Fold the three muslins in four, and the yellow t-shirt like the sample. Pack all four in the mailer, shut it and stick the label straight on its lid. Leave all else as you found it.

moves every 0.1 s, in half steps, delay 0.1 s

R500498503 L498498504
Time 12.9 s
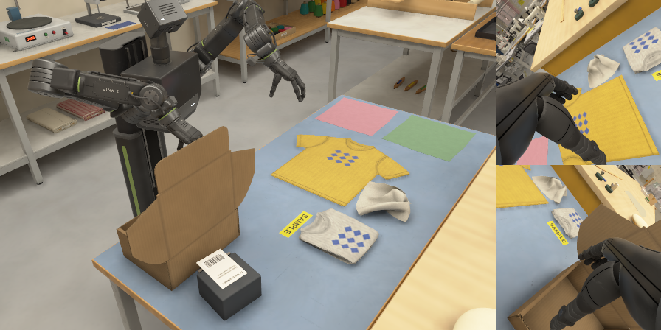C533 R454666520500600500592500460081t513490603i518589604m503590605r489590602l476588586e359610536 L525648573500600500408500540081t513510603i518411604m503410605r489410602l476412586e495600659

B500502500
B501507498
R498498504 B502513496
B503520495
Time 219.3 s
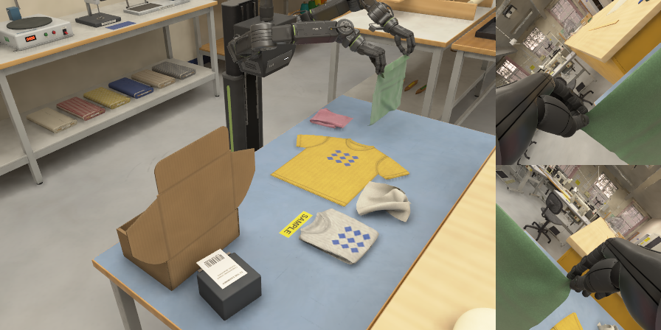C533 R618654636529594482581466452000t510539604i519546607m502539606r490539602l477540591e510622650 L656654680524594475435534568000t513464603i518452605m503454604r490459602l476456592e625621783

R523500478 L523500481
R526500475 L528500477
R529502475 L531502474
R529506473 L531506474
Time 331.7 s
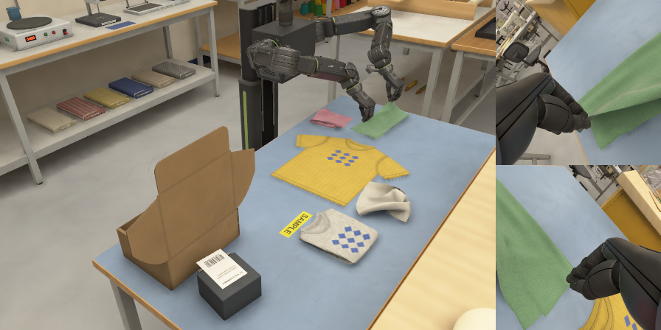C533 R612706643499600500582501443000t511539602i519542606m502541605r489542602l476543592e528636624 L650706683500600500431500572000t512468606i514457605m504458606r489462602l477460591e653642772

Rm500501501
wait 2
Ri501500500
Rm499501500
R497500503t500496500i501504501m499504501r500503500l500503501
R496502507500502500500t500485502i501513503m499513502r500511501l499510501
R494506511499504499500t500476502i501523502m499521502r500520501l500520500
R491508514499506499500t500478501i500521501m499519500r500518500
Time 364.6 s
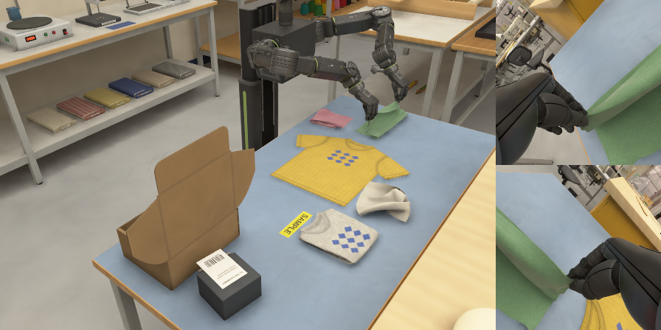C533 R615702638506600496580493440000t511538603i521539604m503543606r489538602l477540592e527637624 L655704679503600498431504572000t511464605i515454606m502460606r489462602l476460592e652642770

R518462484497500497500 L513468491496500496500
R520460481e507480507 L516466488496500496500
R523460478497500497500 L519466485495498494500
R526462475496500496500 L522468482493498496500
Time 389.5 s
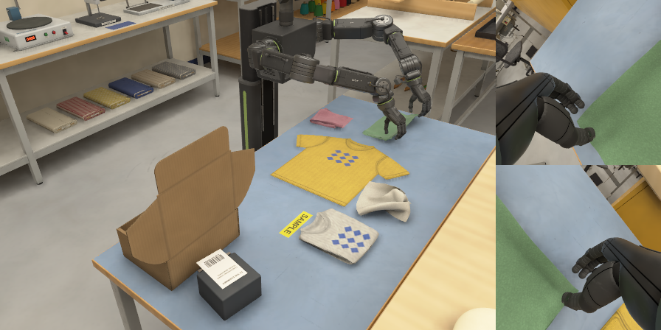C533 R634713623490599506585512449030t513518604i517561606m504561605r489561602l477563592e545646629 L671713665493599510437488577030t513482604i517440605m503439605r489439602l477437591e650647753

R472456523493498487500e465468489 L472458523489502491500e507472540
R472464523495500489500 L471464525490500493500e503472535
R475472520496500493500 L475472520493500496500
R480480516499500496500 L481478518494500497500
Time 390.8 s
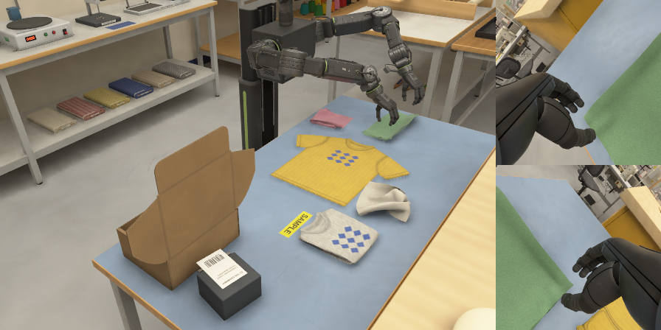C533 R628703630500600500589500455037t512515604i517564606m503564605r489564602l477566592e535639626 L664702670500600500442500581037t513485604i517436605m503436606r489435602l477434592e651641763

R492500529500466500500 L494500476500534500500l499497500
R492500532500462500500e490504495 L492500474500538500500
R493500534500460500500e494502497 L491502473499540501500l500499500
R496500534501458499500e499504499 L491502473497542500500
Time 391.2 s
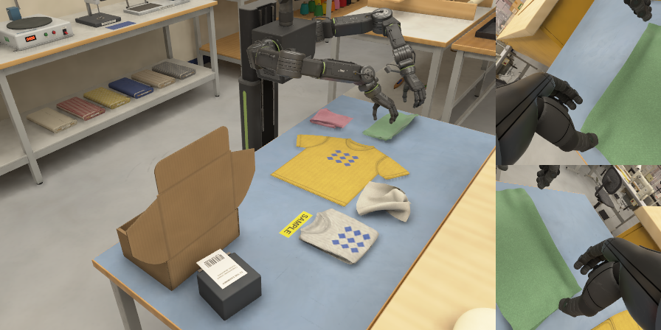C533 R627703634500600500596500470046t512510604i517569606m503569605r489569602l477571592e533640625 L664703666500600501457500590046t513490604i517431605m503431605r489431602l477429592e651643761

R497502535501458499500 L490502474497542500500
R499504534501460499500 L488502476500542500500
R500502533500460500500 L487502477500542500500
R500502533500460500500 L485504478500542500500
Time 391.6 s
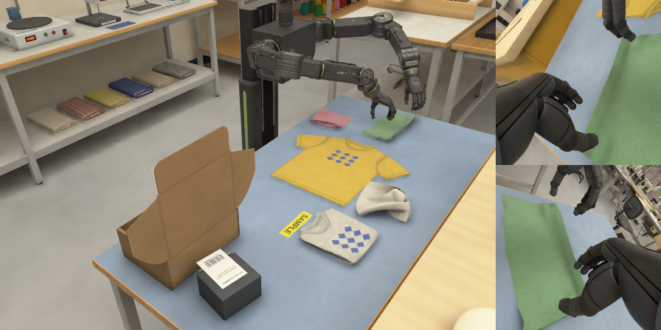C533 R627703641500600500600500499046t512510604i517569606m503569605r489569602l477571592e532641624 L662703661500600500485500599047t513490604i517431605m503431605r489430602l477429592e651647757

R503504533500460500500 L484506480499540501500
R506506536500460500500 L479506478499540501500
R510508540500462500500 L478508477500540500500
R514510544501462499500 L474510475499542499500e485524454
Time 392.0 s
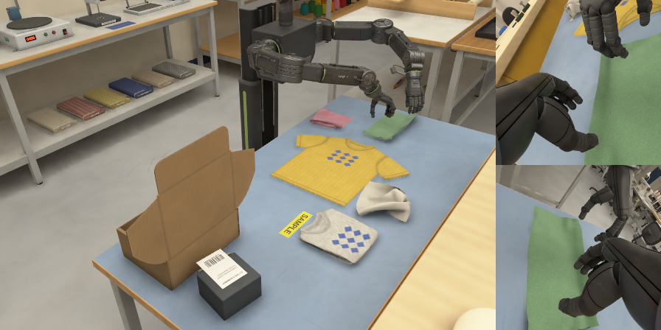C533 R627704646500600500597500524046t512510604i517569606m503569605r489569602l477571592e534644624 L659704656500600500511500599047t513490604i517431605m503431605r489430602l477429592e650653752

R515514546501462499500 L473514474499542499500
R518518546500462500500 L474516472500542500500
R520520545500464500500 L475520474500540500500
R518520543500464500500 L477520475500540500500
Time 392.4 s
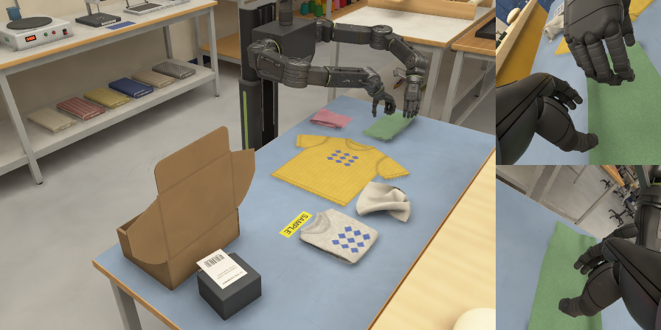C533 R630707654500600500588500547046t512510604i517569606m503569605r489569602l477571592e539649626 L655707651500600500536500593047t513490604i517431605m503431605r489430602l477429592e647657744

R516520537501464499500 L479518481499540499500
R512520530501464499500 L481520485500540500500
R508524520500470500500e531528518 L486524491500534500500
R502528511499478499500 L490530495500526500500
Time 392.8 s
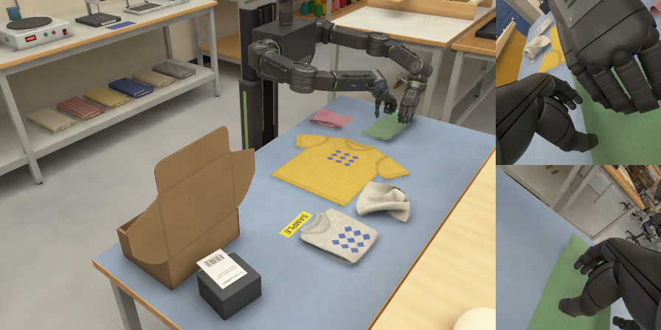C533 R634711661500600500575500566046t512510604i517569606m503569605r489569602l477571592e546656629 L652711647500600500559500581047t513490604i517431605m503431605r489430602l477429592e641661734

R501532504499488499500 L496532501499516499500
R500534503 L497534503
R499524501500498500500 L498524504
hold
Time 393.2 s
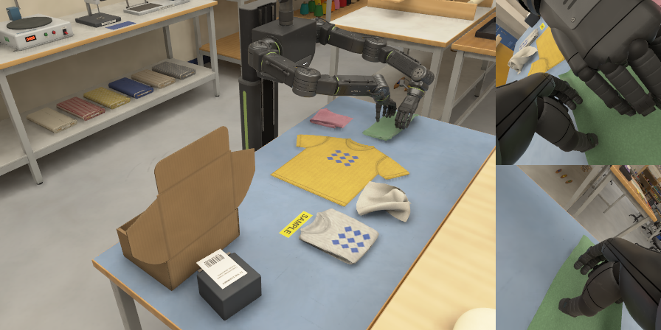C533 R635717662500600500568500573046t512510604i517569606m503569605r489569602l477571592e548660631 L651717646500600500568500573047t513490604i517431605m503431605r489430602l477429592e636665728

hold
L497498503
hold
hold
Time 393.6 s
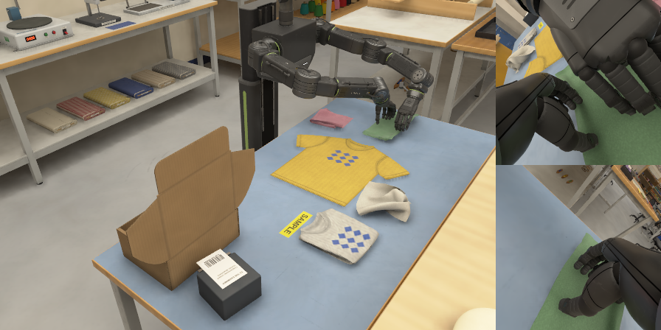C533 R634718662500600500568500573046t512510604i517569606m503569605r489569602l477571592e548661631 L651718646500600500568500573047t513490604i517431605m503431605r489430602l477429592e636666727

hold
hold
L496498504
L496496504
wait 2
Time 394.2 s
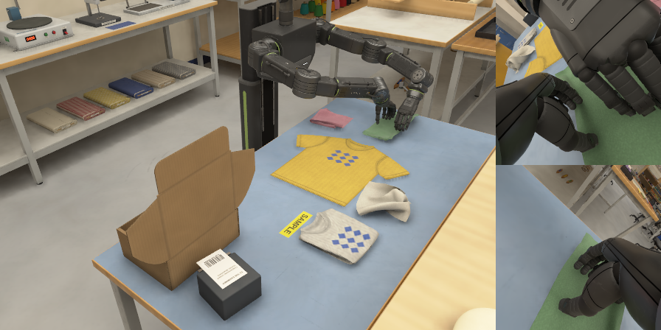C533 R634718662500600500568500573046t512510604i517569606m503569605r489569602l477571592e548661631 L651718646500600500568500573047t513490604i517431605m503431605r489430602l477429592e636666728

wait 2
R499502501 L498502504
R499506501 L497506503
R499508501 L496508504
R499508501 L496508504
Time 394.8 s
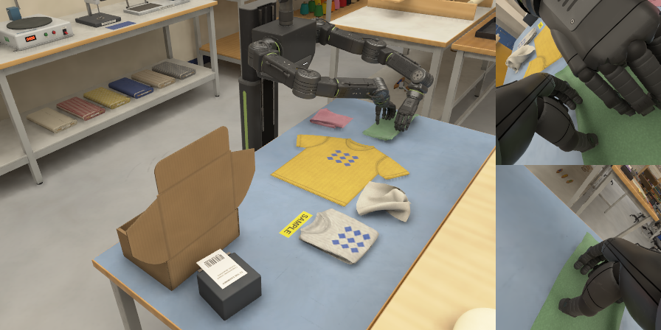C533 R634719662500600500568500573046t512510604i517569606m503569605r489569602l477571592e549661631 L651719646500600500568500573047t513490604i517431605m503431605r489430602l477429592e636666728

R497508503 L498508504
R498510504 L498508504
R499510501 L497508503
R499510501
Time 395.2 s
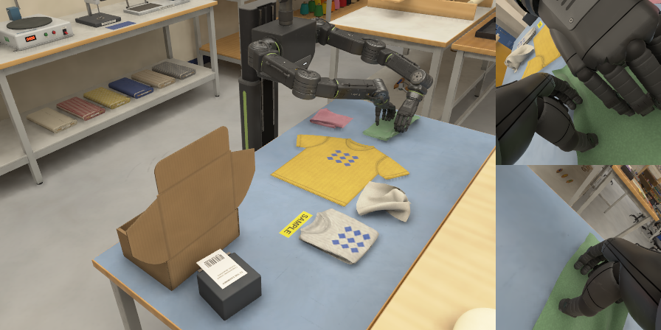C533 R634720662501600500568499573046t512509604i517568605m503568605r489569602l477571592e549662631 L650720646500600500568500573046t513490604i517431605m503431605r489430602l477429592e636667727

hold
Ri501501500
Rm500501501
Lm501499501
Rt501501501 Lt500500501
Rm500502501 Li501500501
Lm501498501
Rt501501500
Rt501504500i500496500m500496500r500495500l500495500 Lt500497500i500504500m500504500r500504500l500505500
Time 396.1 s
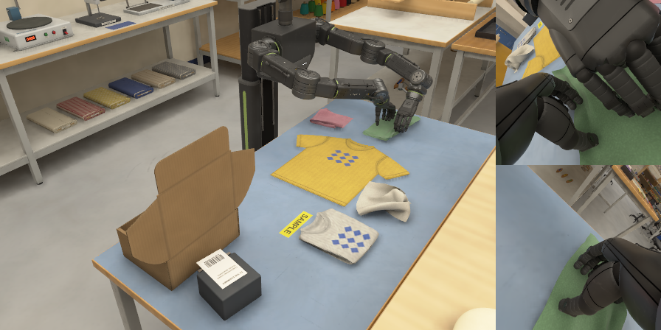C533 R634720662501600500568500573047t512510605i518569605m503569605r489569602l477571592e549662631 L650720646500600499568500573046t513490605i518431606m504432605r489430602l477429592e635667727

Rt500504500i500495500m500495500 Li500505500m499505500r500505500
R499508501t500505500i500495500r500495500l500495500 Lm499505500r500505500l500505500
Ri500495500m500495500r500495500l500495500 Li500506500m500505500r500505500l500505500
Ri500495500m500495500r500495500l500495500 Lt500496500i500506500m500505500r500505500l500505500
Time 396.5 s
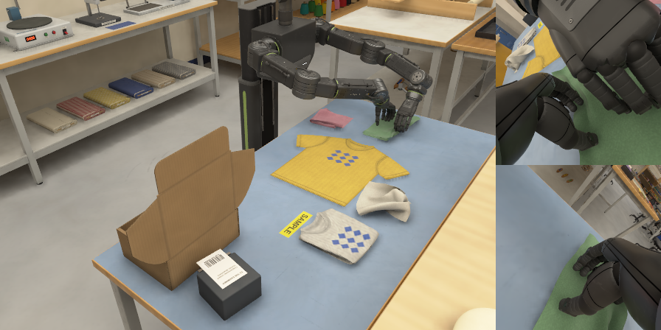C533 R634720662501600500568500573043t512510605i518565605m503565605r489564602l477566592e549662631 L650720646500600499568500573043t513490605i518434606m503435605r489435602l477434592e635667727

Ri500495500m500495500r500495500l500495500 Li500506500m500505500r500505500l500505500
Rt501505500i500495500m500495500r500494500l500495500 Lt500495500i500507500m500505500r500505500l500505500
Rt501506500i500495500m500495500r500494500l500495500 Lt500495500i500507500m500505500r500504500l500505500
Ri500494500m500495500r500494500l500495500 Lt500494500i500508500m500505500r500504500l500505500
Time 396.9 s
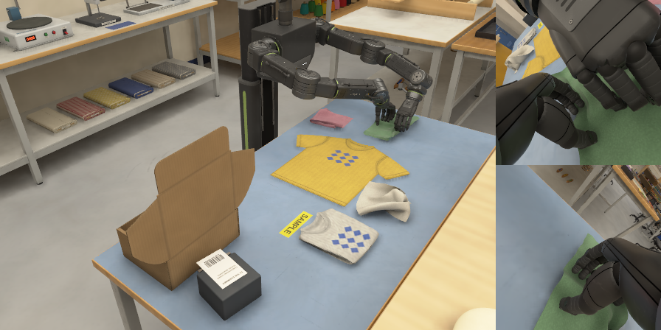C533 R634720662500600500568500573034t512512605i518559605m503558605r489557602l477559592e549662631 L650720646500600499568501573034t513487605i518439606m503442605r489442602l477441592e635667727

R499510501t500507500i500494500m500495500r500494500l500495500 Lt500493499i500508499m500506499r500504500l500505500
Rt500507500i500494500m500496501r500494500l500495500 Lt500493499i500509499m500506499r500504500l500505500
R499508501t501508500i500494500m500496501r500494500l500495500 L501506504t500493499i500508499m500505500r500504500l500505500
Rt501509499i500494500m500495500r500494500l500495500 Lt500495500i500506500m500504501r500505500l500505500
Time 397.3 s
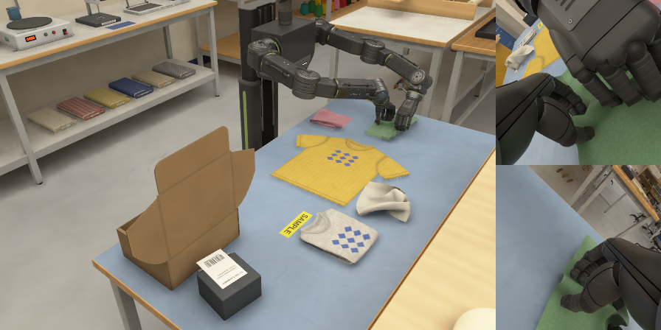C533 R634720662500600500568500573025t512515605i518552606m503553605r489549603l477552592e549662631 L650720646500600499568501573019t513480604i518447605m503449605r489447602l477448592e635667727

Rt501509500i500494500m500494500r500494500l500495500 L501508504t500496500i500505500m500504500r500505500l500505500
Rt500508500i500494500m500495500r500494500l500495500 Lt500496500i500505500m500505500r500505500l500505500
Rt500508500i500493500m500495500r500494499l500495500 L501508504t500495500i500506500m500505500r500505500l501505500
Ri500493498m500494499l500495500 Lt500495500i500500499m500505500r500505500l501505500
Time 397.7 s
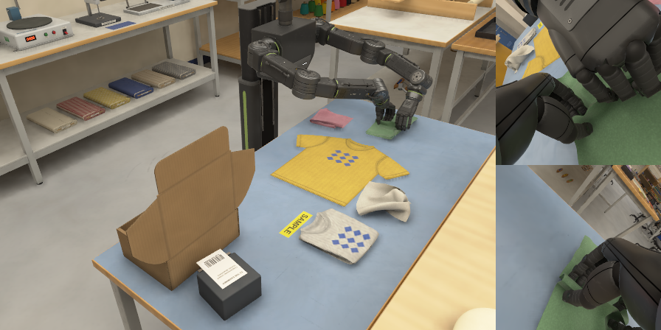C533 R634720662500600500568500573012t512521605i518546606m503546606r489542603l476546592e549662631 L650720646500600499568501573009t513475604i517452606m503454605r489453602l476454592e635667727

Rt501504499i500493498m500494500l501495500 Lt500495500m500506500r500505500l500505500
Rm500495500l501496500 Lt500494500m500506500r500505500l500504500
Rt501509498i500498499m500499499r500499500 Lt500493500m500500499r500505500
Rt502517496i499495498m500498498 Lt500496499m500502499r500502500l501500500
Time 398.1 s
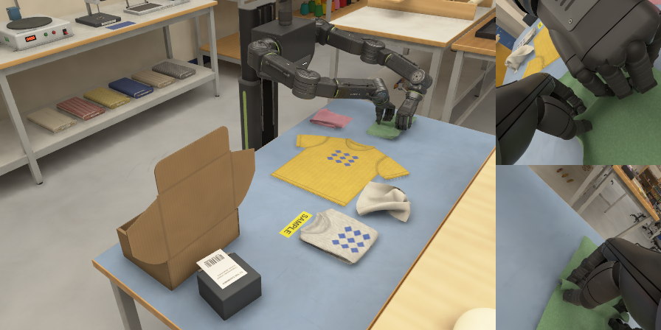C533 R634720662500600500568500573007t512521605i518540605m503541606r489539602l477541592e549662631 L650720646500600499568500573004t513472605i518452605m503459606r489459602l477459592e635667727

Rt502525493i498491496m500497497 L501508501t500488496i500504499m501505498r500502500l501500500
Rt503527491i498490495m501495497 Lt501482493i500508498m501508497
Lt502478491i499509497m501508497l500501500
R500508503 L500506503
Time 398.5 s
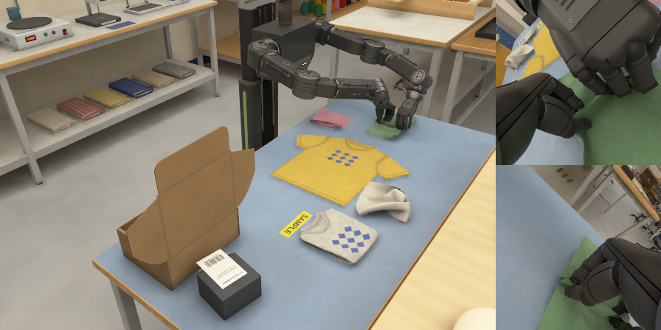C533 R634720662500600500568500573000t513527605i518539604m504541604r489538602l477540592e549662631 L650720646500600500568500573000t514469605i518455604m503458606r489462602l477460592e635667727

hold
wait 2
R497504503 L501502504
R497496503 L501494504
R496488504501500501500t501523492 L501486504503498500500
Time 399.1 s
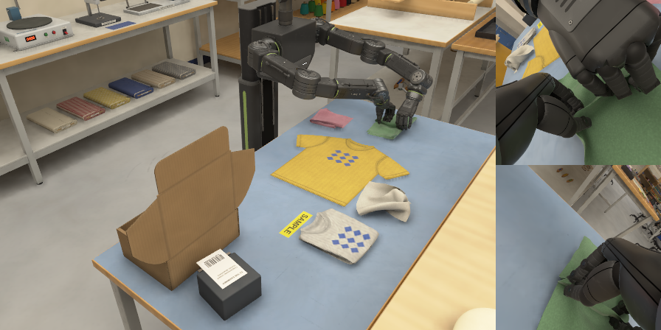C533 R635720662500600500568500573000t514527605i520538604m504541604r489539602l477540592e549662631 L650720646500600500568500573000t514468604i517455604m504459606r489462602l477460592e635667727

R496478504 L498476504
R496470507 L497468506i500508497m500508496
R495466510 L500464508
R497464511m500495498 L501462510
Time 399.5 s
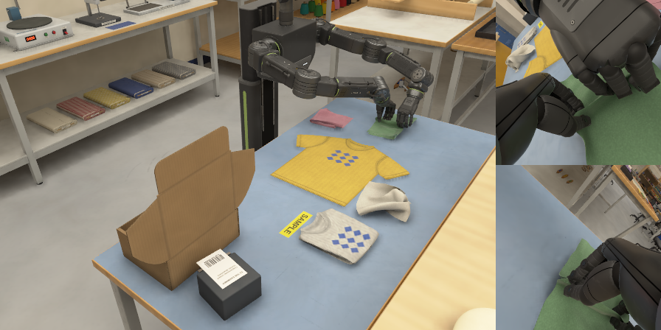C533 R634717662500600500568500573000t514527605i520538604m504541604r489539602l477540592e548661631 L651717647500600501568499573000t515466604i517454605m503459606r489462602l477460592e637665728

R498464510500498500500t501523491 L502462511500498500500
R500464511 L501462513
R498466513i497491496 L501464513
R498468513 L501466513
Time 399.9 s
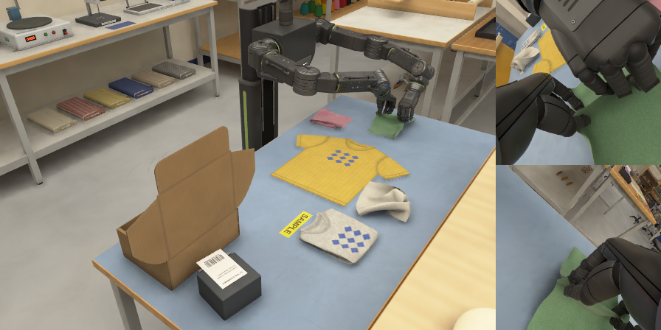C533 R635710663500600500567500574000t514527605i520538604m504541605r489539602l477540592e548658631 L651710648500600501567499574000t515466604i517453605m502460606r489462602l477460592e639662731

R498470510i498490495 L500468511
R498474507 L500474508499498501500
R498480507 L500480508
L500486506
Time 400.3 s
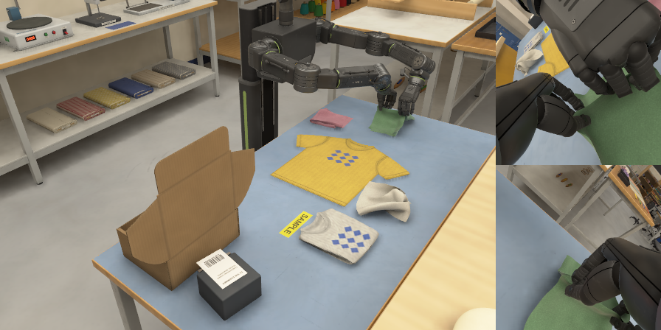C533 R635705665500600500567500574000t513528605i516540605m504541605r489539602l477540592e549655631 L651705650500600501567499574000t515466604i517453605m502460606r489462602l477460592e641660734

hold
hold
R499498501
hold
R497498503500498500500
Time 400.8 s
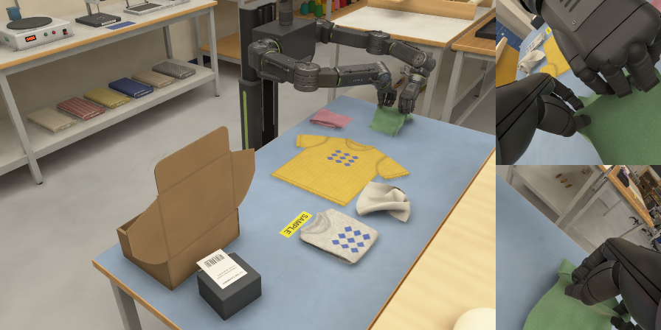C533 R635704665500600500567500574000t513528605i517540605m504541605r489539602l477540592e549654631 L651704650499600501566500575000t515466604i517453605m502460606r489462602l477460592e642659734

R498490504 L500490506
R500480508 L500480508
R501468513e508478506 L502466514
R504458519 L504458519
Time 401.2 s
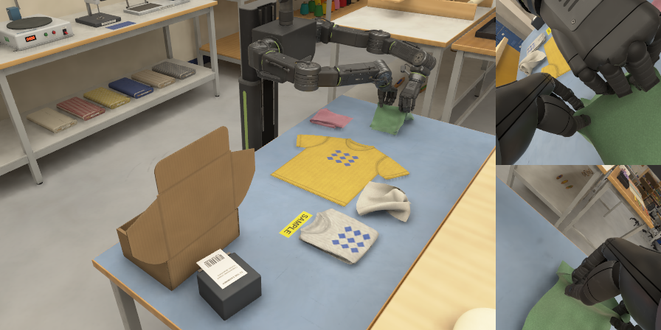C533 R635702666500600500567500575000t513528605i517540605m504541605r489539602l477540592e549654631 L652702651500600501566500575000t515466604i517453605m502460606r489462602l477460592e642659735

R506450524500498500500 L506452527e515474522
R509448530 L510448531499498499500e516468526
R512450536500498500500 L513448537e517466530
R513454540 L514454541e516468537
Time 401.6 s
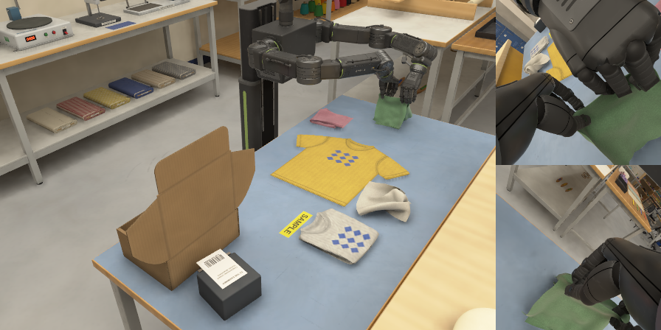C533 R637693670500600500566500575000t513528605i517540605m504541605r489539602l477540592e551649632 L653693655500600500566500575000t515466604i517453605m502460606r489462602l477460592e645654740

R517462544500498500500 L517462547e516472540
R520472550 L522472553e516476543
R524480555 L527478555e514478539
R525482556500500500500 L528482556e513484543
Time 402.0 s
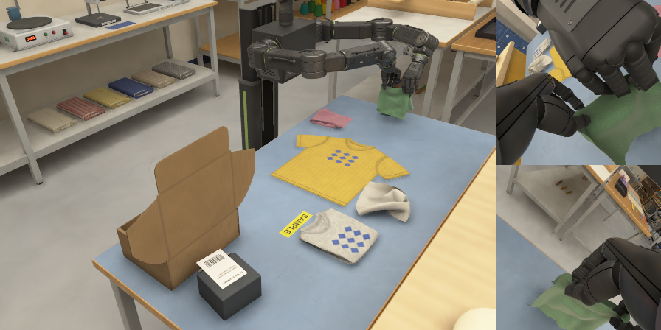C533 R640687678500600500565500576000t513528605i517540605m504541605r489539602l477540592e555645636 L657687663500600500566500575000t515466604i517453605m502460606r489462602l477460592e648649748

R527486555 L528486556
R525488556 L528486556
R525492556 L528490556e509488538
R526494557 L526492557e509488538
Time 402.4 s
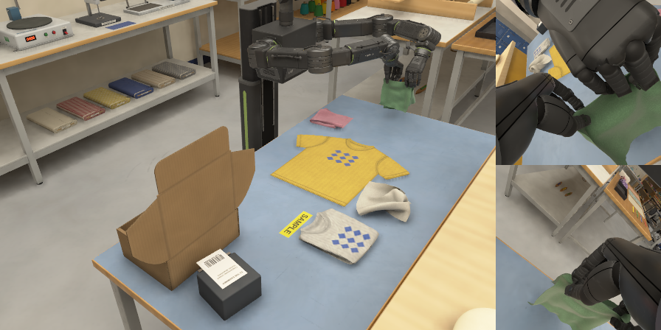C533 R645684688499600500565501576000t513528605i517540605m504541605r489539602l477540592e562643643 L662684673500600500566500575000t515466604i517453605m502460606r489462602l477460592e651647756

R525498556 L526496557e507492540
R525502556 L526500557e506498541
R522508556 L525508556
R522514556 L524514555
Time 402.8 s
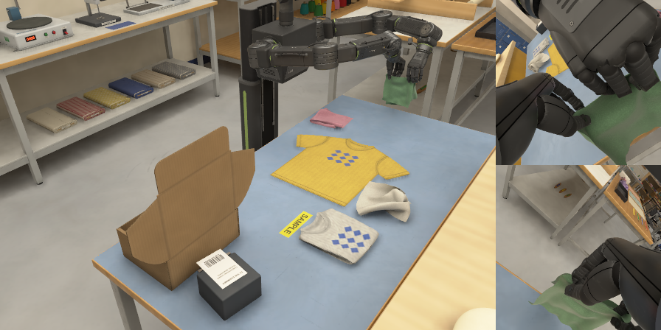C533 R651684698499600500565500576000t513528605i517540605m504541605r489539602l477540592e568642650 L668684683500600499566500575000t515466604i517453605m502460606r489462602l477460592e652645765

R520524550 L521524549
R517536542 L520534542
R510548526 L513546529
R504556513 L507554516
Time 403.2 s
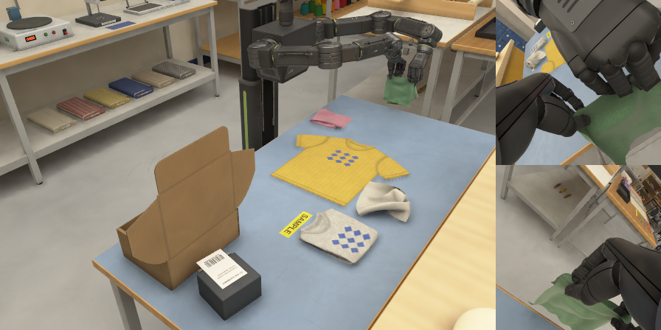C533 R655689707499600500565500576000t513528605i517540605m504541605r489539602l477540592e573645657 L672689692500600500566500575000t515466604i517453605m502460606r489462602l477460592e653647772

R498556507 L503556506
R497552503 L500552503
R497544503 L499542501e500514494
R496534501 L499532501
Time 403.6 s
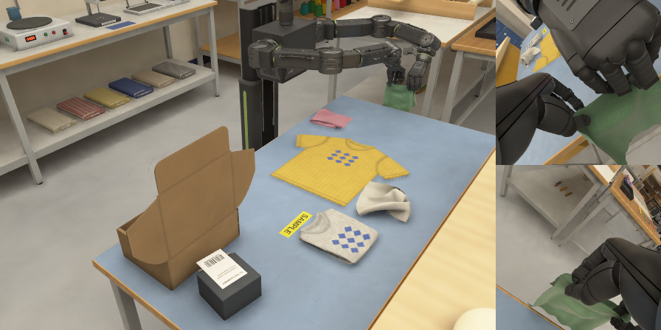C533 R656699708499600500565500576000t513528605i517540605m504541605r489539602l477540592e575650658 L673699693500600500566500575000t515466604i517453605m502460606r489462602l477460592e654652773

R494522500 L497518500
hold
hold
hold
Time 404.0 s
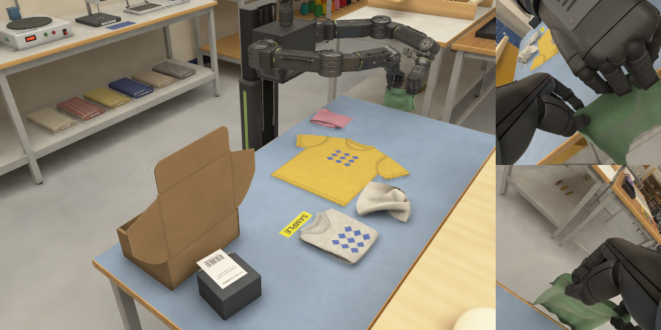C533 R656703708500600500565500576000t513528605i517540605m504541605r489539602l477540592e575653658 L673703693500600500566500575000t515466604i517453605m502460606r489462602l477460592e654653773

hold
hold
hold
hold
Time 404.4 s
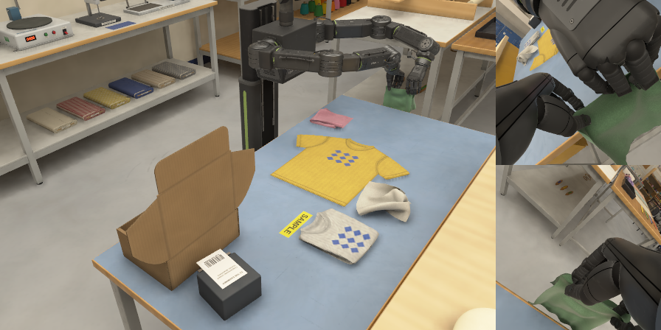C533 R656703708500600500565500576000t513528605i517540605m504541605r489539602l477540592e575653658 L673703693500600500566500575000t515466604i517453605m502460606r489462602l477460592e654653773

hold
hold
hold
hold
